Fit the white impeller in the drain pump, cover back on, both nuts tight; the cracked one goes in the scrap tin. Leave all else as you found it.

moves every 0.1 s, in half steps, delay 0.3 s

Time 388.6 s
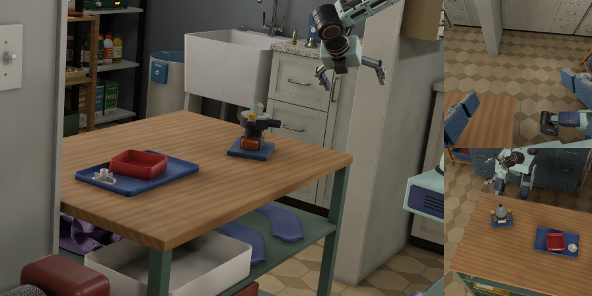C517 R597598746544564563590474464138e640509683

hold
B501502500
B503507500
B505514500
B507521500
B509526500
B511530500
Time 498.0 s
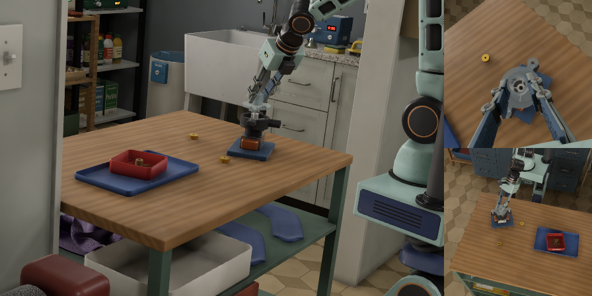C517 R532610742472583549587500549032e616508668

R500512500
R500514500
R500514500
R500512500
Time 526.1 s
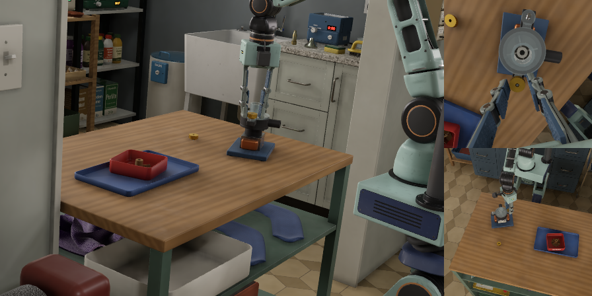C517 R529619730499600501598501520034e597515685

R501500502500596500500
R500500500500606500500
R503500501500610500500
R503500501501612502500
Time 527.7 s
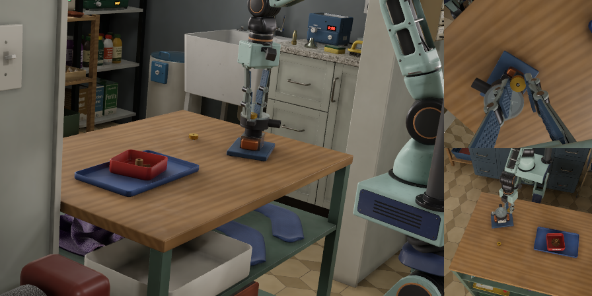C517 R528619730500600501411500454026e591516677

R503500501499612503500
R503500501500614500500e485504480
R502500499500614500500
R502500499500612500500
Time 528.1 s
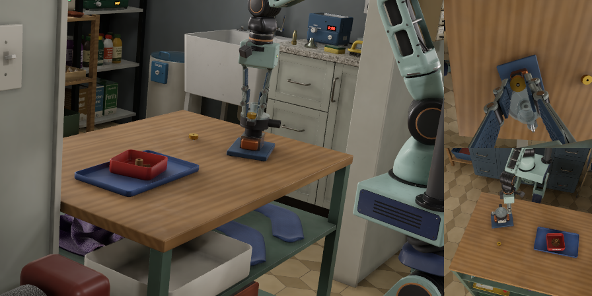C517 R528619730499600501406499534026e589516674

R502500499500614500500
R502500499500612500500
R502500499500612500500
R502500499500608500500
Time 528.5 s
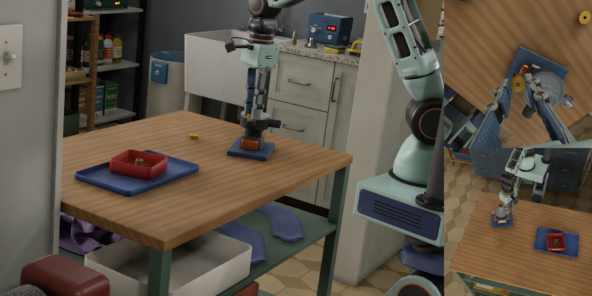C517 R528619730499600501463499593026e586517670

R502500499500580500500
R502500499500548500510
R502500499500522500508
R500500500500508500500
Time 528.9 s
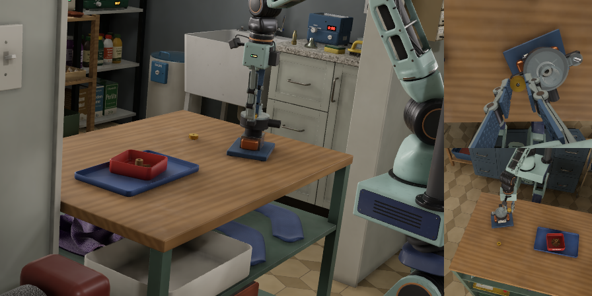C517 R528619730499600501541499591026e583519666

hold
hold
hold
hold
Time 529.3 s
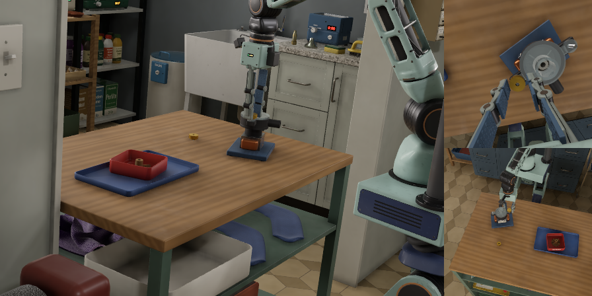C517 R529619730499600501554499584034e582519665

hold
R500500500500452500500
R500500500500406500500
R501500502500390500500
R500500500500388500500
R500500500500388500500
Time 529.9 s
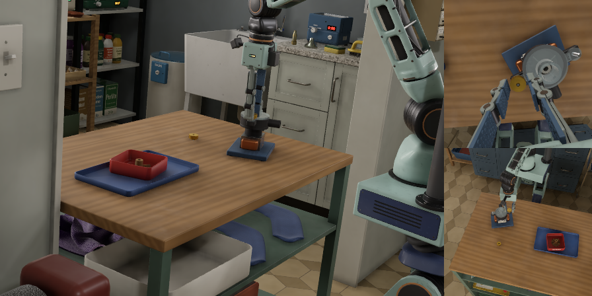C517 R528619730499600501542499591034e582519666

R500500500502388499500e510496511
R500500500502388499500
R499500498499388498500
R501500502499388498500
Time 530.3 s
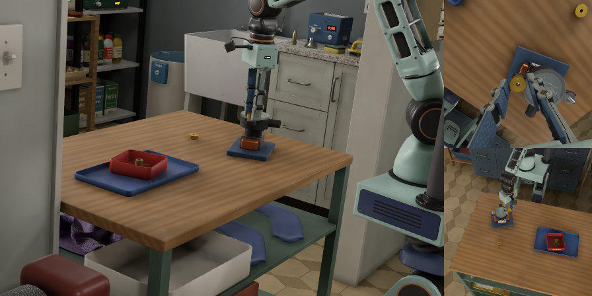C517 R529619730499600501453499588034e586517670

R500500500500388500500
R500500500500390500500
R500498500500386500500
R500500500500386500500
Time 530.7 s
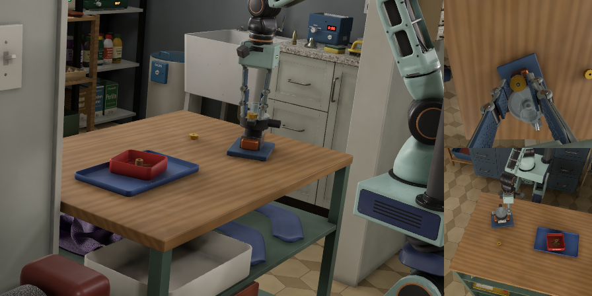C517 R529619730500600501403499524034e588517673

R500500500502388499500
R500500500501388497500
R500500500499390498500
R500500500500388500500
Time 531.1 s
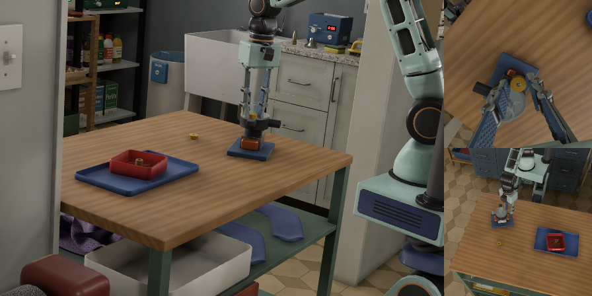C517 R529619730499600501418500443034e591516676

R501500502500388500500
R500500500500388500500
R500500500500388500500
R500500500502390499500
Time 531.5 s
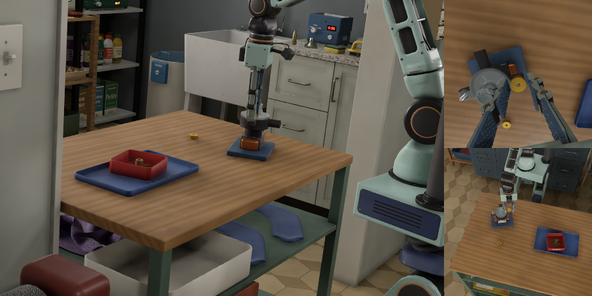C517 R529619730499600502487502401034e593516679

R500500500501390497500e504500505
R500500500499386498500
R500500500500388500500
R501500502500388500500
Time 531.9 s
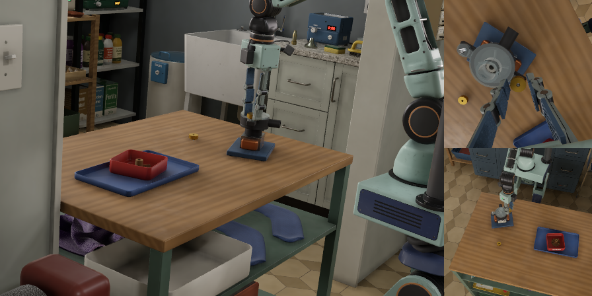C517 R528619730499600502564502423034e595515682

R500500500500394500500
R500502500500428500500
R500500500500466500480
hold
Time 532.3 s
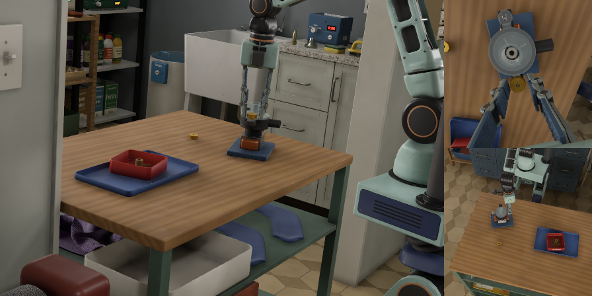C517 R528619730499600501600501496034e597515684

R500500500500506500500
R502500499500538500500
R502500499500572500500
R500500500500592500500
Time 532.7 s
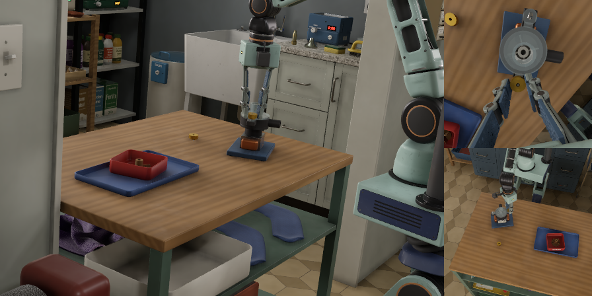C517 R528619730499600501598501520027e597516685

R500500500500598500500
R500500500500602500500
R501500502500602500500
R501500502501600502500
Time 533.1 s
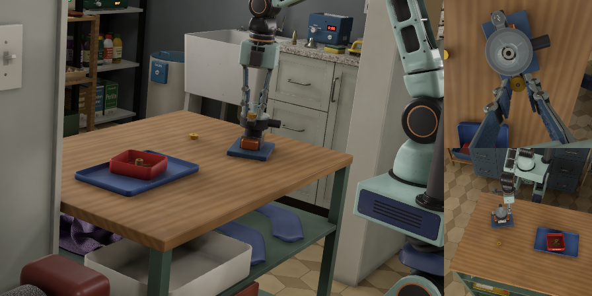C517 R528619730499600501594501467026e597515684

R501500502501602502500
R501500502501602502500
R501500502500602500500
R501500502500602500500e488500483
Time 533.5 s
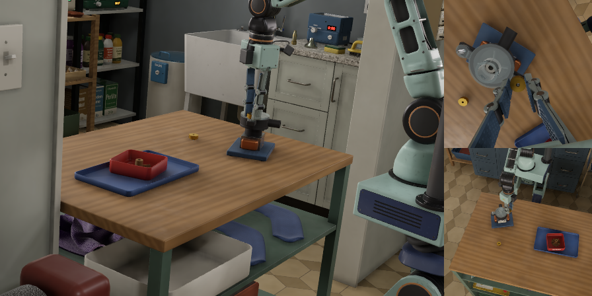C517 R528619730499600501546502411026e595515682

R501500502500600500500
R501500502500602500500
R501500502501602502500
R501500502501602502500
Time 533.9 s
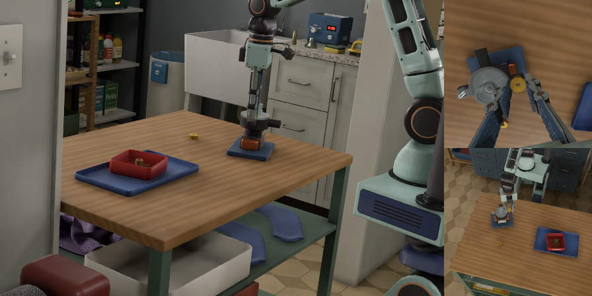C517 R528619730500600501472501404026e593516679

R501500502500598500500
R501500502500586500500
R501500502501570502500
R501500502501540502500
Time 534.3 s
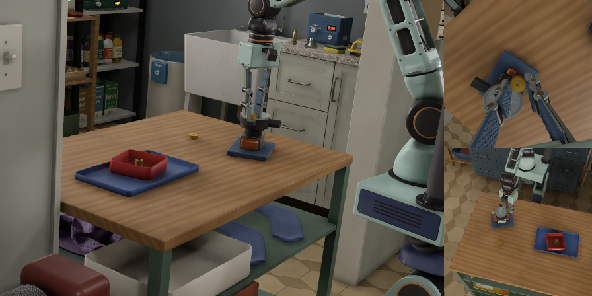C517 R528619730500600502414501449026e591516677

R501500502500514500500
R501500502500504500500
hold
R503500501500502500510
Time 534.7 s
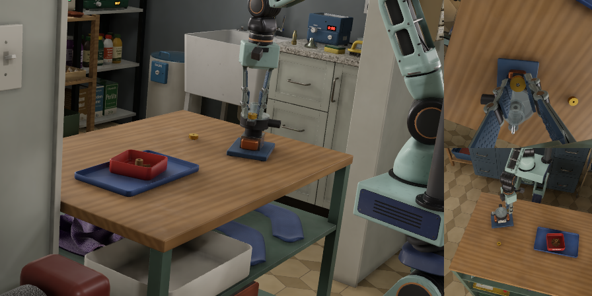C517 R528619730500600502401500487026e590516675

hold
R500500500
hold
R499498498
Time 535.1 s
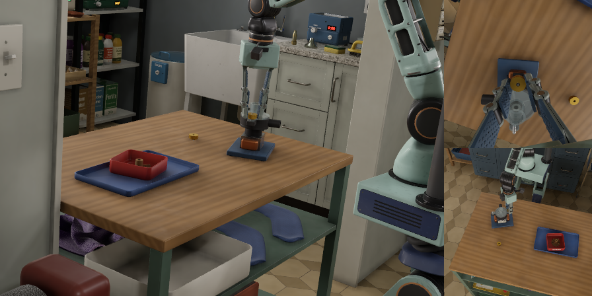C517 R529619730500600501401500489031e590516675

R500486500
R500474500500498500500
R495458504500488500500
R489452510500476500503
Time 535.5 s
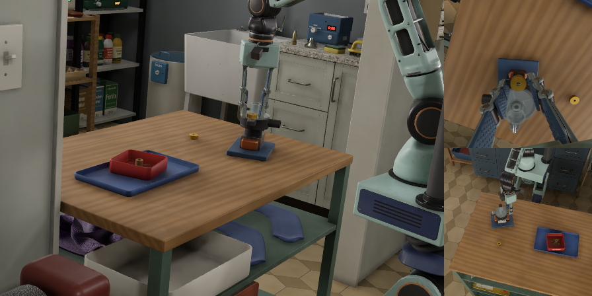C517 R529619730500600501401500489036e590516675

R474462523500470500500
R461482534500468500500
R452502539499466498500
R450516541500464500500
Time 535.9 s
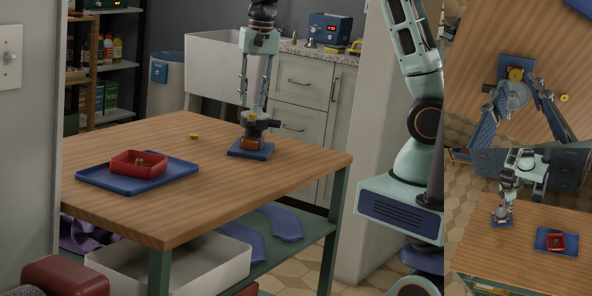C517 R527609732499600502403500477039e591515675

R450528541500464500500
R452534541500466500500
R454536538501466502500
R455538538501464502500
